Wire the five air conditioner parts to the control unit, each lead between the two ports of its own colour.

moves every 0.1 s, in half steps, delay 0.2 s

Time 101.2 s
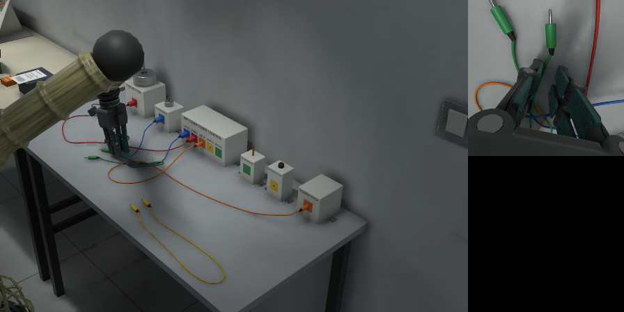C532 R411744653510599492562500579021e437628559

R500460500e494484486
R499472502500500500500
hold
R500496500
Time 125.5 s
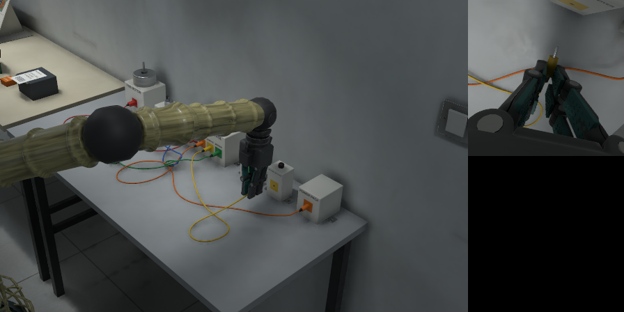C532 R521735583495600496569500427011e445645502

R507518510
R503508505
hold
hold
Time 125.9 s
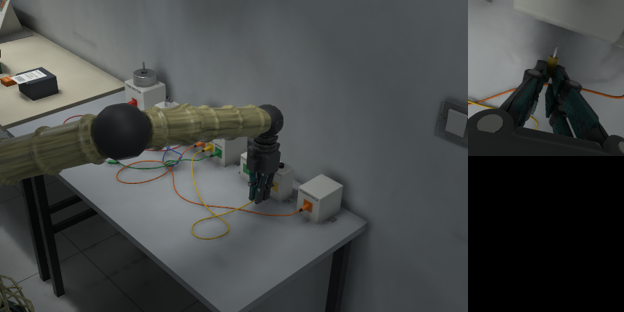C532 R524741586496600496568500426011e446647506

R498498499
hold
R499494504499500502500
R499490510
R503488518498500501500
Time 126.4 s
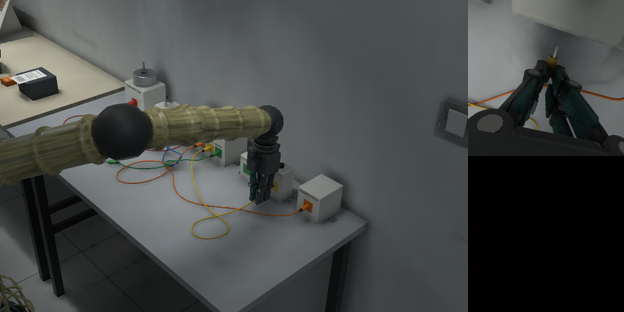C532 R524741586496600496568500427011e447647506

R507488521498500501500
R511490520
R512496516499502502500
R510498509
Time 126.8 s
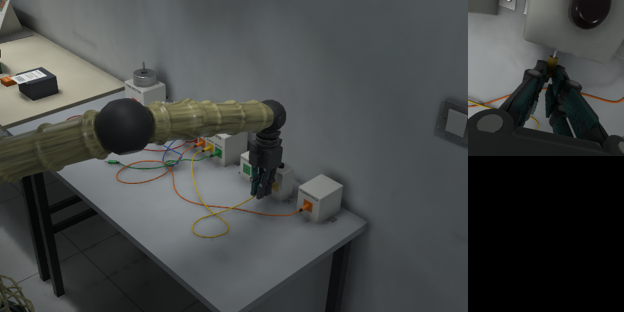C532 R525739590495600495568500427011e447646511

R506500508
R505500505501500498500
hold
hold
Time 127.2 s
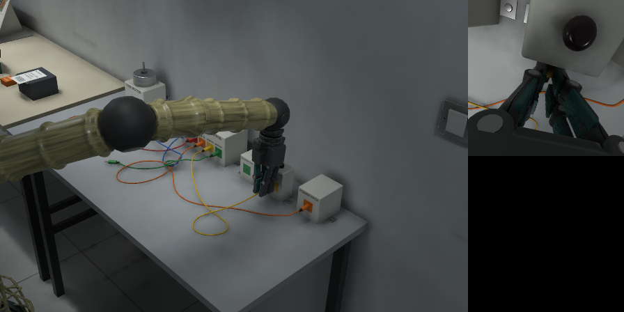C532 R526738591494600495567500426011e448647514

hold
R507500506e504508501
R511500512
R513500512
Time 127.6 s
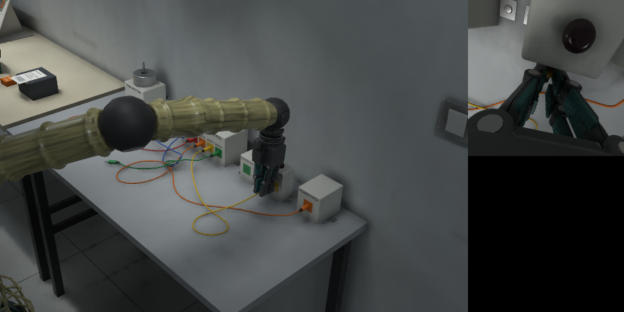C532 R527738592494600495567500426011e448648514

R515500515
R515500513
hold
hold
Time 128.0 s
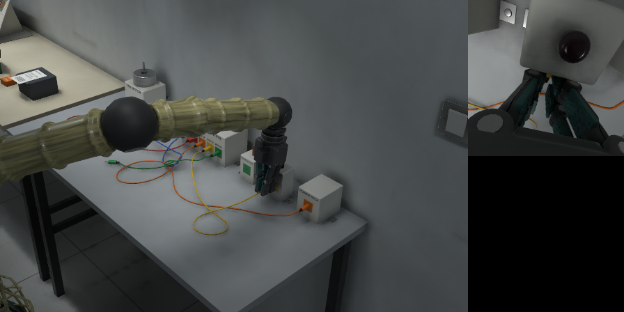C532 R528738592493600494568501426011e449648516

hold
R503500503
R498500499
R497498497
R498498499
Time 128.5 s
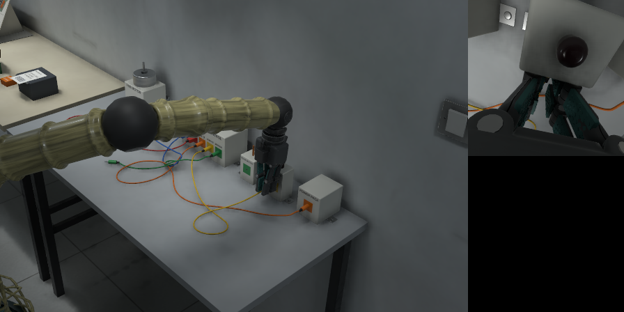C532 R528738593494600494567500426011e449648515

hold
hold
hold
R498498499500500500512
